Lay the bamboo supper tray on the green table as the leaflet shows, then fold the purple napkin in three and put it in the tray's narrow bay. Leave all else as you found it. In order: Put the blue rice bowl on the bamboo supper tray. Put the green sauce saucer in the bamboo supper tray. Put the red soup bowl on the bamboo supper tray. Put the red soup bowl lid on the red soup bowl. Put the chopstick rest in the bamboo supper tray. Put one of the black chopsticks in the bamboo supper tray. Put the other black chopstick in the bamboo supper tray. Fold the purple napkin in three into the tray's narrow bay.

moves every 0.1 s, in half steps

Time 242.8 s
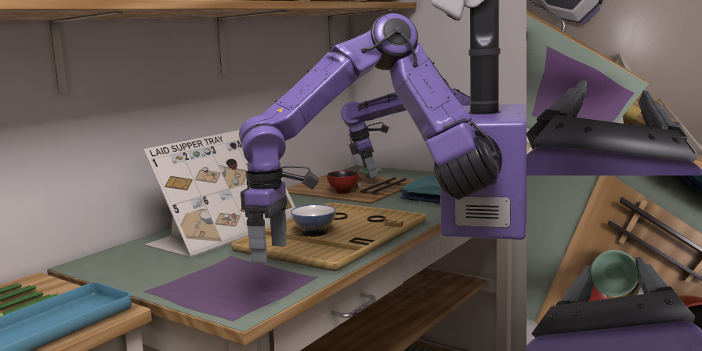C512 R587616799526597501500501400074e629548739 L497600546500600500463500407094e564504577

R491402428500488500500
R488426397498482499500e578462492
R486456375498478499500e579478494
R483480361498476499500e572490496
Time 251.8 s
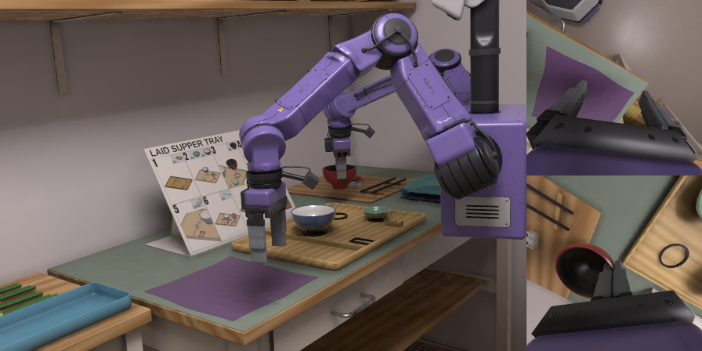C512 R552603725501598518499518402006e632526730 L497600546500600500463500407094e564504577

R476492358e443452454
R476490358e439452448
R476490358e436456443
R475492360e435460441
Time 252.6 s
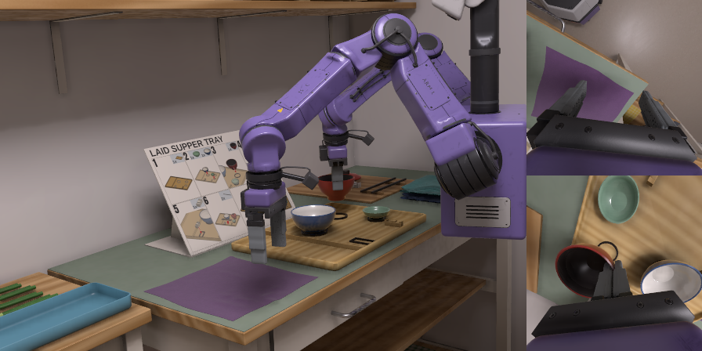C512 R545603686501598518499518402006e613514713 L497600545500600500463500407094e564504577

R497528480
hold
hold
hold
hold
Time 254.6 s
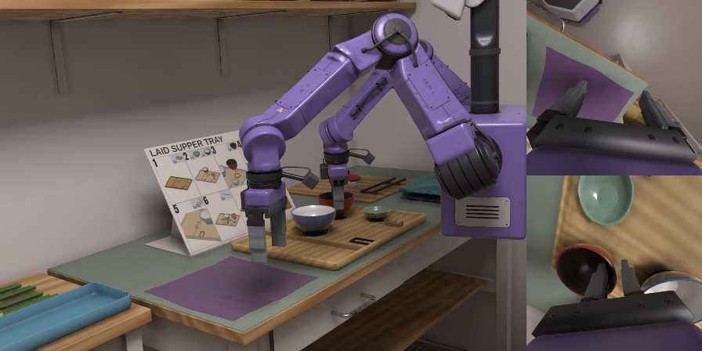C512 R545615685500599517499517401026e607518713 L497600545500600500463500407094e564504577

R500494500
R500468500
R502438507500498500500
R508428540500488496500e549492523
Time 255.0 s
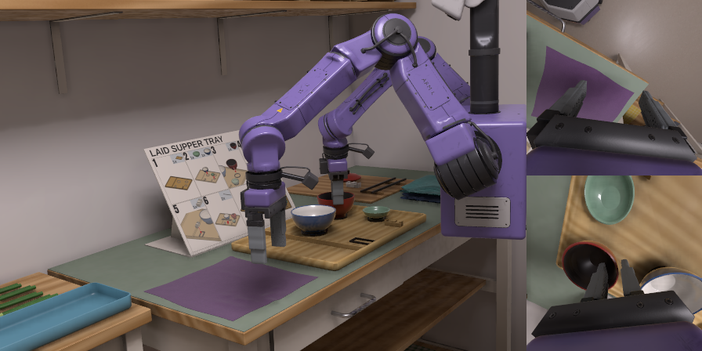C512 R545609685500598517500517402026e608516712 L497600545500600500463500407094e564504577

R515434577497476490500e559510547
R521456613498466484500e562530562
R525476636496460481522e560540566
R527488646499458480500e553548561
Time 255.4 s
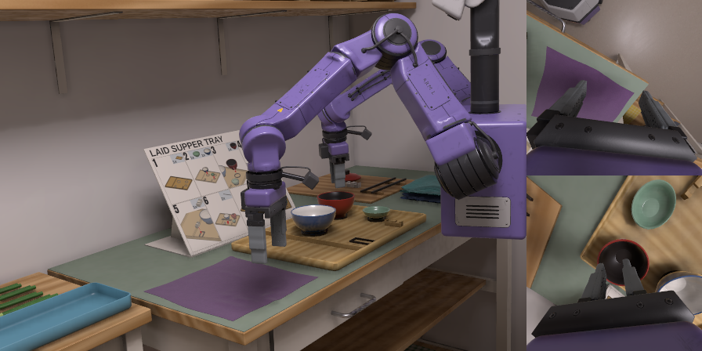C512 R548602702504599516518515403046e618519721 L497600546500600500463500407094e564504577

R530494651500456478500e549548556
R530496651502456477500e542548546
R529496653504456478500e536546540
R528496655504456478500
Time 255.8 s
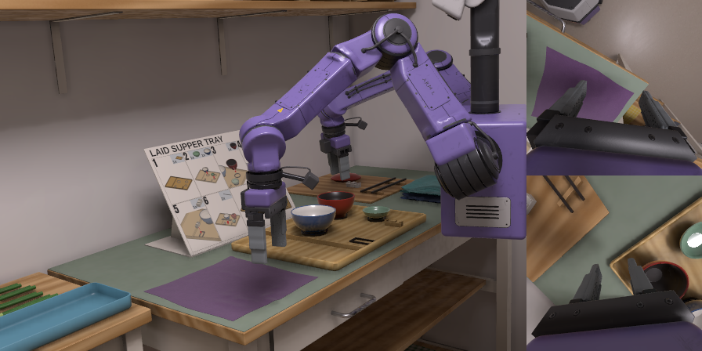C512 R552601725511598518542512410048e625527729 L497600545500600500463500407094e564504577

R527496656506456479500
R529496657508456479500
R529496657508456479500e518540524
R527496656510456480500e517542524
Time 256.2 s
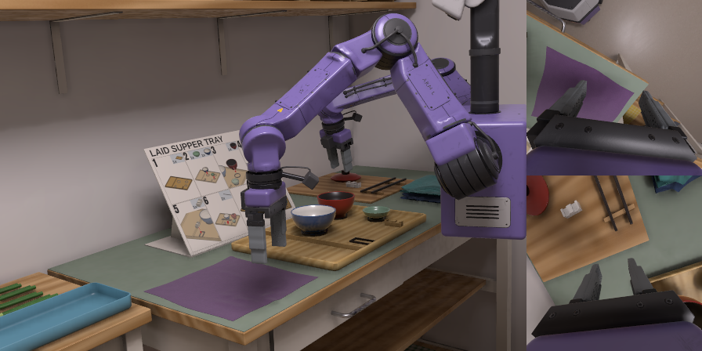C512 R556600750517596524563508423048e629533733 L497600545500600500463500407094e564504577

R527496656512456481500
R527494656514456482500
R527494656514456482500
R527492658515456482500
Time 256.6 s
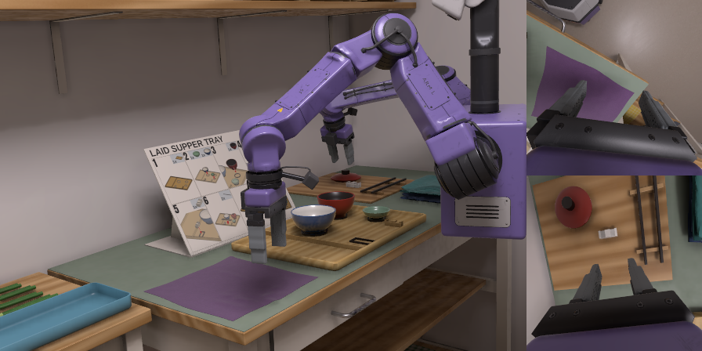C512 R560600774519592533580505441048e631538736 L497600546500600500463500407094e564504577

R525494658515456484500e499534513
R525494658517456485500e499536513
R525494658518456486500
R524492659520456488500
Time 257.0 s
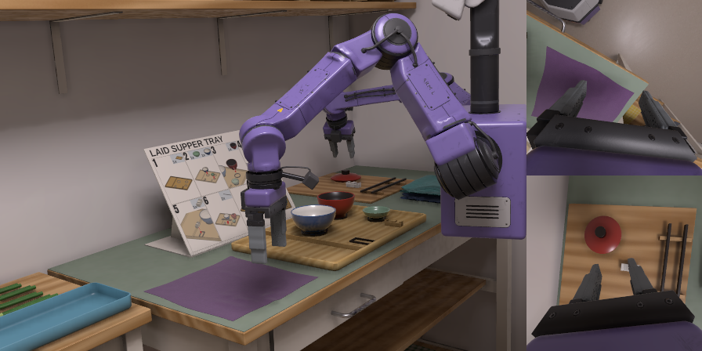C512 R563599798517588544592502461048e630543738 L497600546500600500463500407094e564504577

R522496654520458488500
R519516634518464492500
R514540608516470493500
R509556570512480496500
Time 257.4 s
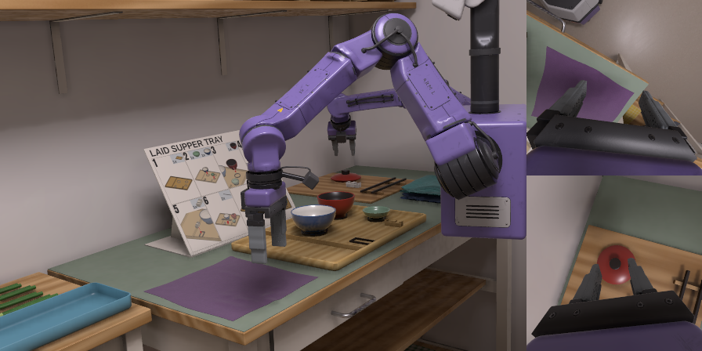C512 R566602818512584554598500479048e627547738 L497600546500600500463500407094e564504577

R505556538
R502540516504494500500
hold
hold
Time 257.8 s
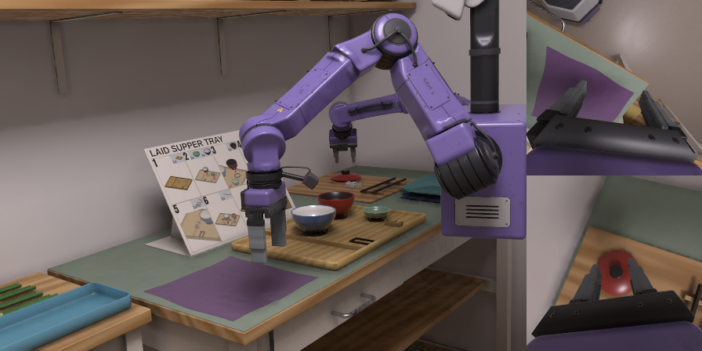C512 R567608821510582556598500482048e626550739 L497600546500600500463500407094e564504577

hold
hold
hold
R499524502
R497546501
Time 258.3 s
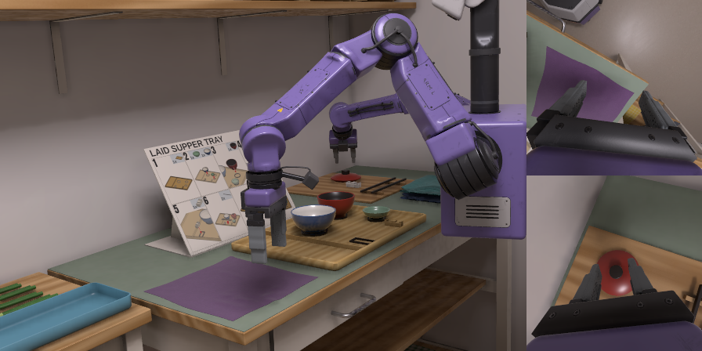C512 R567609821510582556598500483048e626551739 L497600545500600500463500407094e564504577

R499556504502500501500e492522503
R497552501e492520503
R499536502e497516503
hold
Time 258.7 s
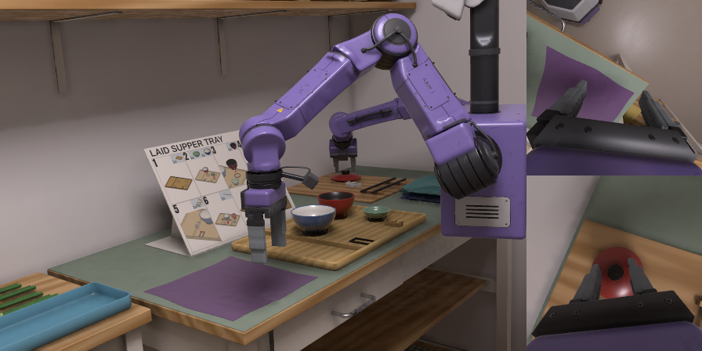C512 R567617822510582557598500482048e625553739 L497600546500600500463500407094e564504577

R501506498500500500500
hold
hold
R500500500500500500460
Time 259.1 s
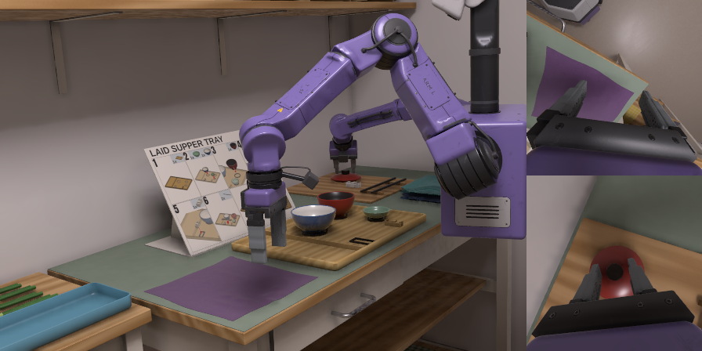C512 R567618822510582557598500482048e625554739 L497600546500600500463500407094e564504577

R500500500500500500460
R500500500500500500460
R500500500500500500490
R498494499500500500490
R498470495500500500490
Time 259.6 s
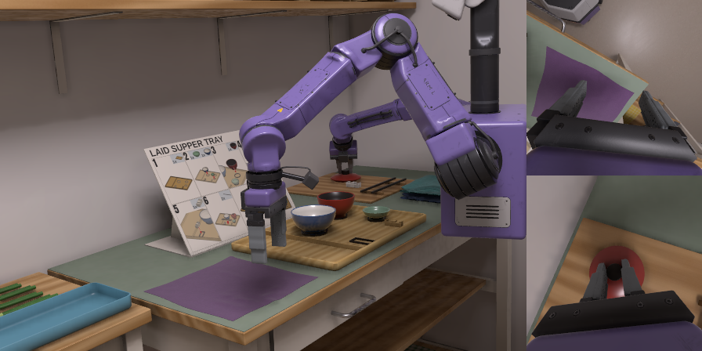C512 R567618822510582557598500482028e625554739 L497600546500600500463500407094e564504577

R498442484
R492434450
R487442411
R480458381e551476501
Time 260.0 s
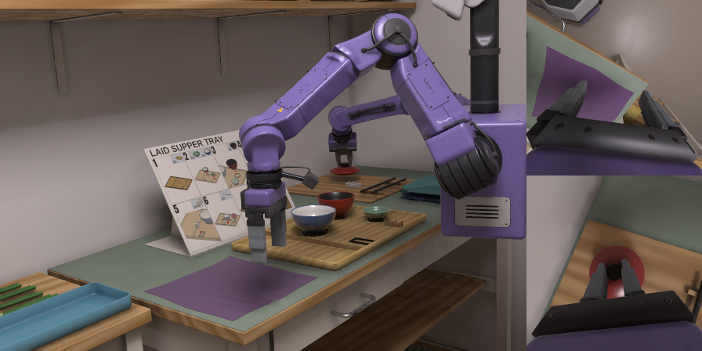C512 R565609816510582557598501483028e629550739 L497600546500600500463500407094e564504577

R477470365e545484500
R476476358
R475478355
R475478353
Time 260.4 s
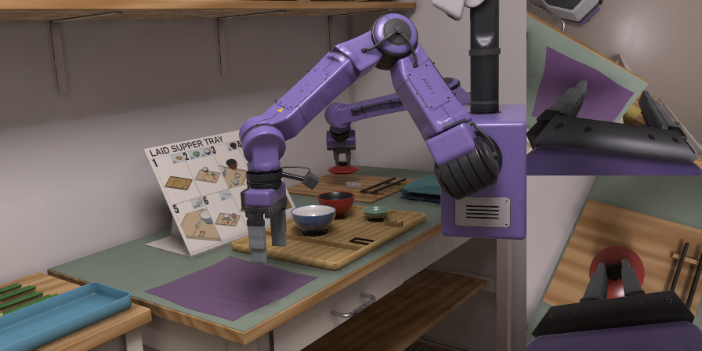C512 R561605794509582557599501483028e636547739 L497600546500600500463500407094e564504577

R475480353e497472492
R477480354e487466489
R475480353e478460485
R477480354e469456481
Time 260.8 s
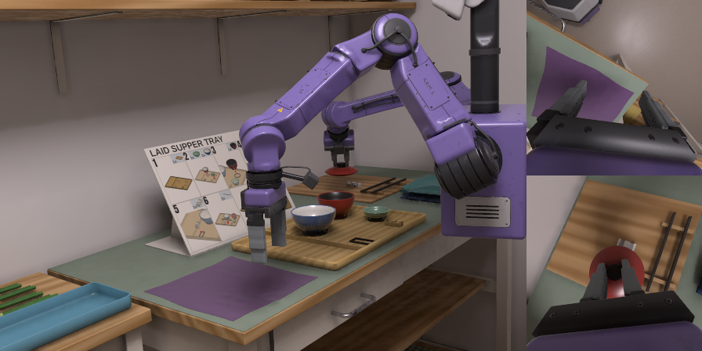C512 R558601772509582557598501483028e635542738 L497600546500600500463500407094e564504577

R475480353e460450476
R477482354e451446470
R475480353e445442464
R475480353e440440455
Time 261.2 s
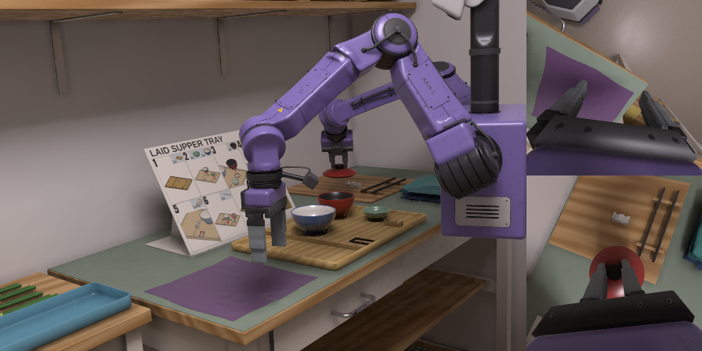C512 R554598749510581557598501483028e628534734 L497600546500600500463500407094e564504577

R475480353e437438448
R475482353e433438440
R476482351e431442435
R476482351e431444428
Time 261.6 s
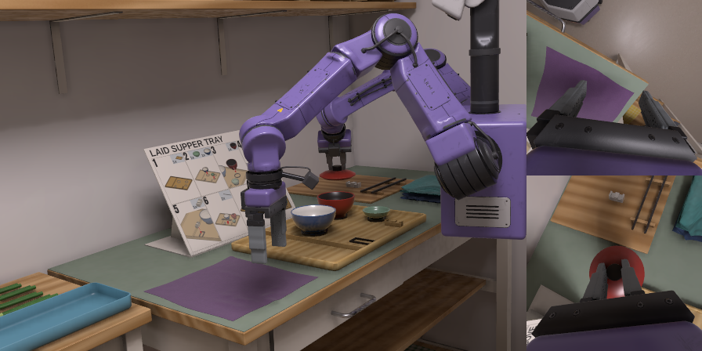C512 R550595727510581557598500483028e618524725 L497600546500600500463500407094e564504577

R477482354e432450422
R477488360e434458421
R480498374e438468427
R486516409e449486448
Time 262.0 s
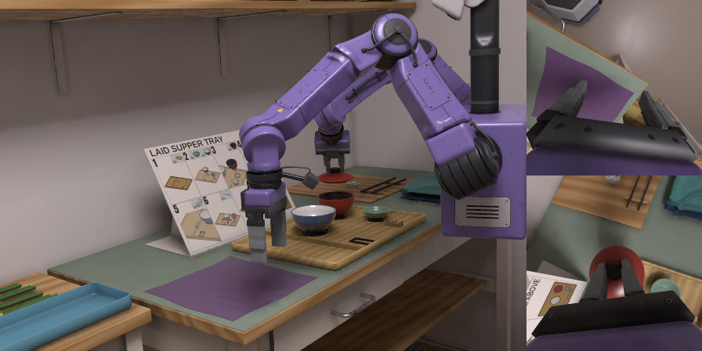C512 R546593705510581557598500483028e608517713 L497600545500600500463500407094e564504577

R492530448
R496528477
hold
R499508497
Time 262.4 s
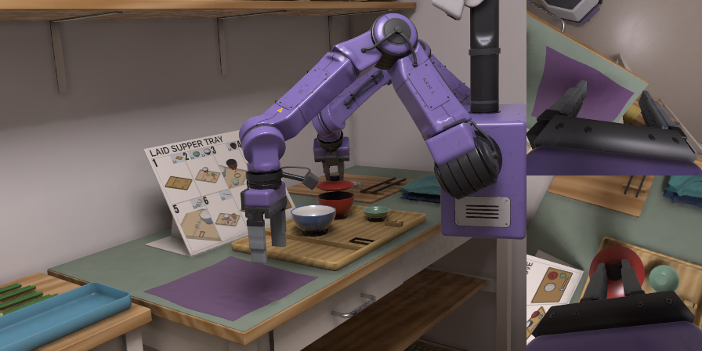C512 R545596699510582557598500482028e603517710 L497600546500600500463500407094e564504577

hold
hold
hold
hold
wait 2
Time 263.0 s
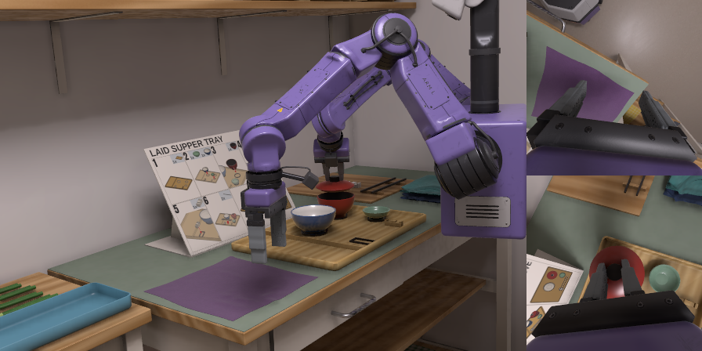C512 R545597699510582557598500482028e603517710 L497600546500600500463500407094e564504577

R503518499
R503536499
R503544499
R500538500
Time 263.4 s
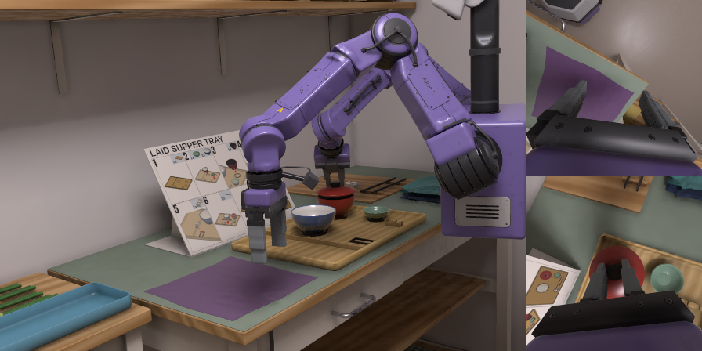C512 R545602698510582557598500482028e602519710 L497600546500600500463500407094e564504577

hold
R502512501500500500514
hold
hold
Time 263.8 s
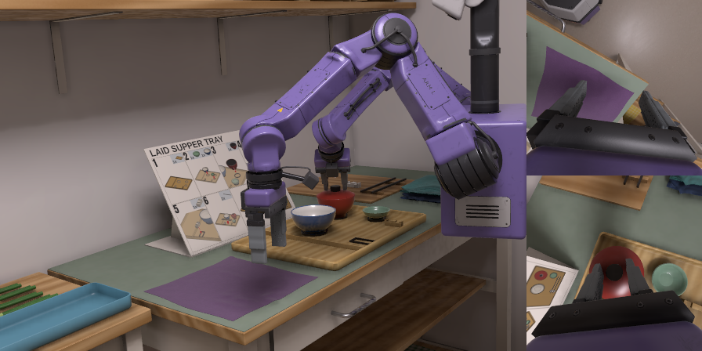C512 R545604699510582557598500482042e600520710 L497600545500600500463500407094e564504577

R500500500
R500494500
R501468503e517492506
R502442511497496501500
R511442545490484503500
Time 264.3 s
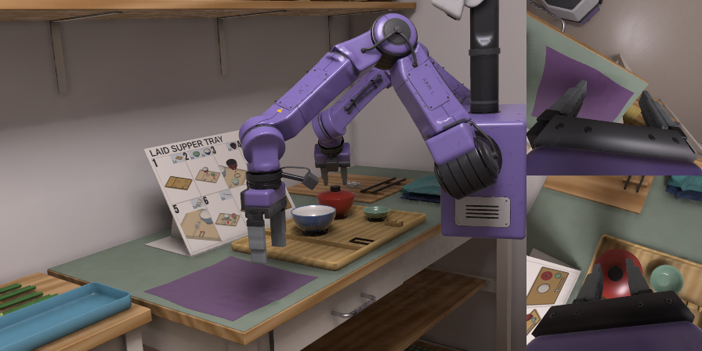C512 R545599699509582556599500483042e602519711 L497600545500600500463500407094e564504577

R519462583484472502500
R528488616478464500500e621564620
R531504630477458500496e633594622
R533514635475456499500
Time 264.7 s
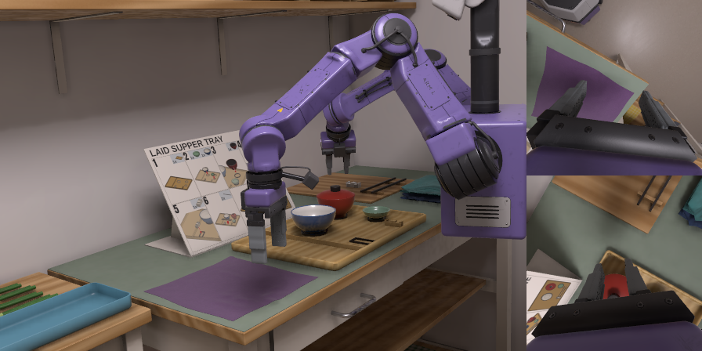C512 R549596716499588547600500503038e619526726 L497600546500600500463500407094e564504577

R533518635475456499500
R536518634475456497500
R536518634476456495500
R538518635477456493500
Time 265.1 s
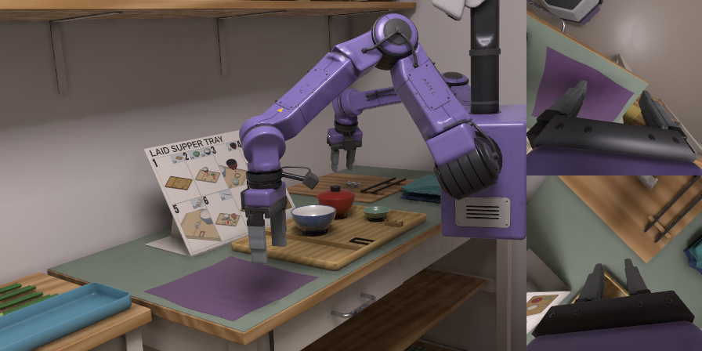C512 R554599737491594532596500527038e639543738 L497600545500600500463500407094e564504577

R537518637478456491500
R538518635478454489500
R538516635478454489500
R540516635479454488500
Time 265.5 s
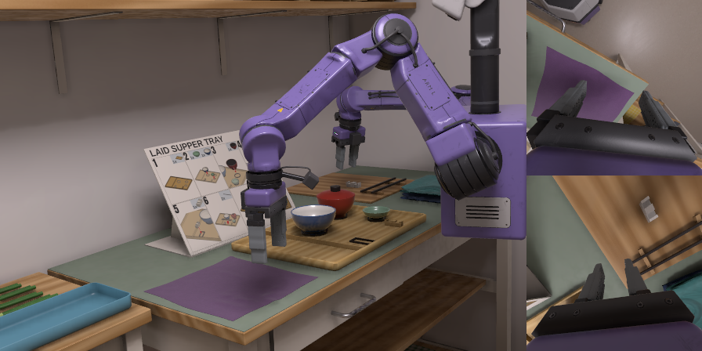C512 R560601759490598518587500549038e649553740 L497600545500600500463500407094e564504577

R542516636480456486500
R542516636481456484500
R541518632481456484500
R533536614484462485500
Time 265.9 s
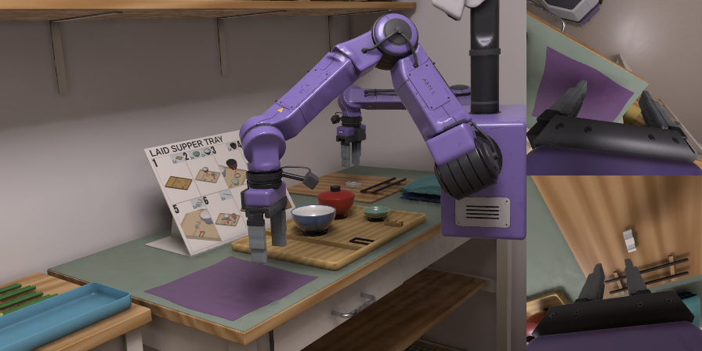C512 R567605780496600504573500568038e646553741 L497600546500600500463500407094e564504577

R527556590489470489500
R516564558494480493500
R507560531e480518503
R502540511
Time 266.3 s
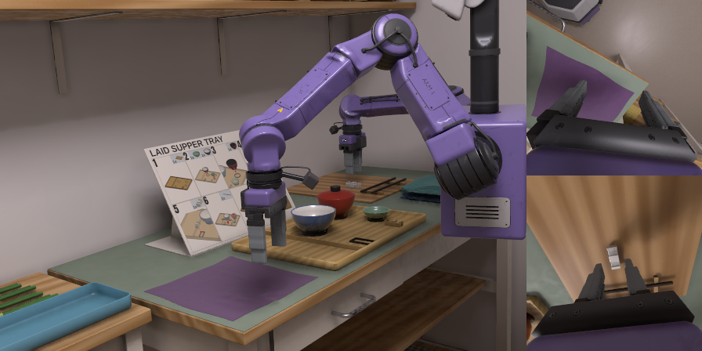C512 R570614789500600499565501576038e639553741 L497600546500600500463500407094e564504577

hold
hold
R498502499
hold
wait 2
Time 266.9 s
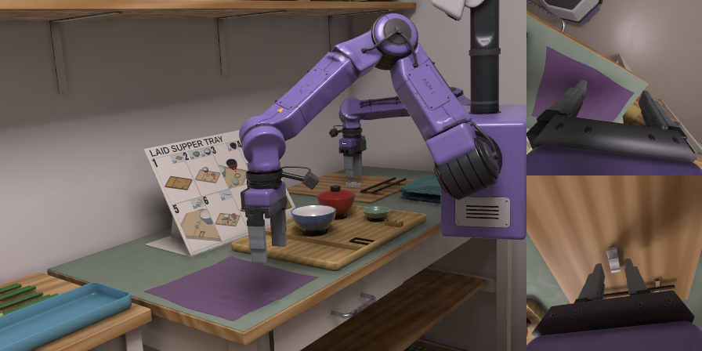C512 R570616789500600500565500576038e638555741 L497600546500600500463500407094e564504577

hold
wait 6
R498520499
R498540499
R498550499
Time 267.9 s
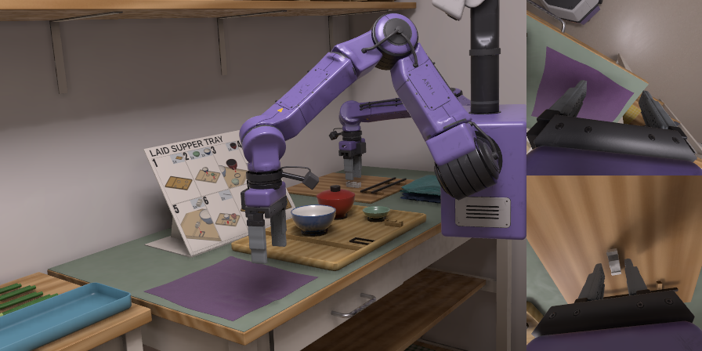C512 R569619789500600500565500576038e638555741 L497600545500600500463500407094e564504577

R498546499
R498530499
hold
hold
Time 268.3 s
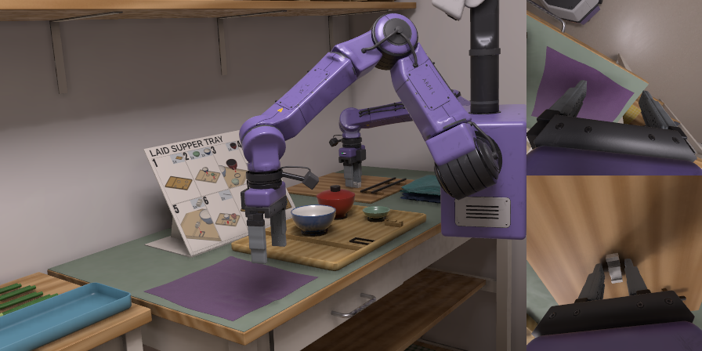C512 R569624789500600500565500576038e637556741 L497600546500600500463500407094e564504577

hold
hold
R500500500500500500462
hold
hold
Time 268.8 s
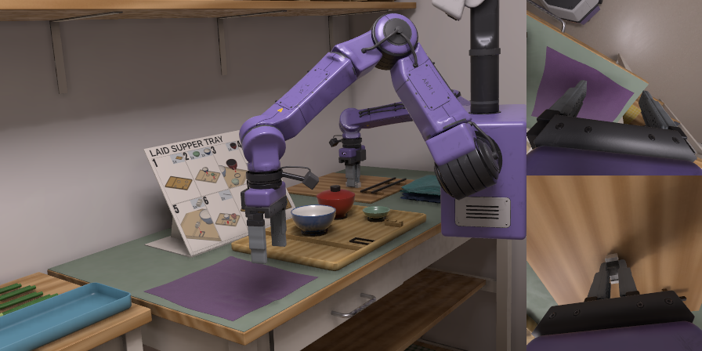C512 R569624789500600500565500576019e637556741 L497600546500600500463500407094e564504577

hold
R500482500
R500452500
R500416496
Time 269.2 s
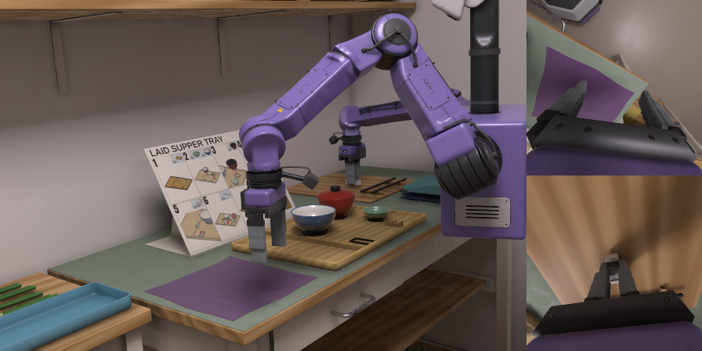C512 R569620789500600500565500576019e637556741 L497600546500600500463500407094e564504577

R498384489
R493376467
R486384437
R477410405
